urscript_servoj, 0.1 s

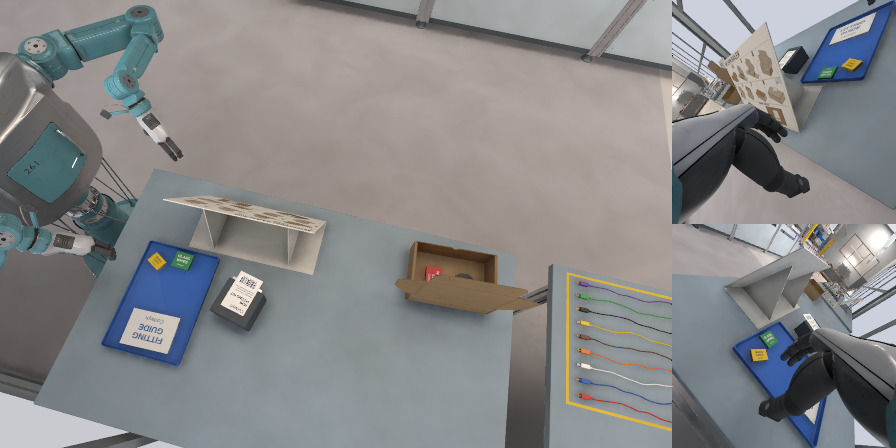R joints 55 53 -39 137 55 -92 44, 425 -193 1013, 0 0 -100, 94 34 0, 70, tips 15 5 124, 21 90 126, 4 90 125. L joints 86 62 -75 137 59 -75 55, 427 186 1014, 1 1 -100, -94 35 0, 70, tips 15 -4 125, 21 -89 125, 4 -89 125. Torso joints 301. Base. Camera 1153 -286 2056, -12 38 -92, 93 36 3
servoj([0.9648, 0.9236, -0.6857, 2.3951, 0.9629, -1.6059, 0.7761]) # right
rq_move(70) # right
set_thumb([0.015, 0.005, 0.124]) # right
set_index([0.021, 0.090, 0.126]) # right
set_middle([0.004, 0.090, 0.125]) # right
servoj([1.4961, 1.0836, -1.3049, 2.3915, 1.0352, -1.3172, 0.9679]) # left
rq_move(70) # left
set_thumb([0.015, -0.004, 0.125]) # left
set_index([0.021, -0.089, 0.125]) # left
set_middle([0.004, -0.089, 0.125]) # left
set_torso([0.301])
set_base([0.000, 0.000, 0.0000])

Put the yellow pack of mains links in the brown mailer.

servoj([0.9666, 0.9208, -0.6873, 2.3974, 0.9607, -1.6091, 0.7791]) # right
rq_move(71) # right
set_thumb([0.015, 0.004, 0.124]) # right
set_index([0.021, 0.089, 0.126]) # right
servoj([1.4955, 1.0877, -1.3044, 2.3924, 1.0369, -1.3148, 0.9658]) # left
set_thumb([0.014, -0.004, 0.125]) # left
set_base([0.007, -0.033, 0.0480])
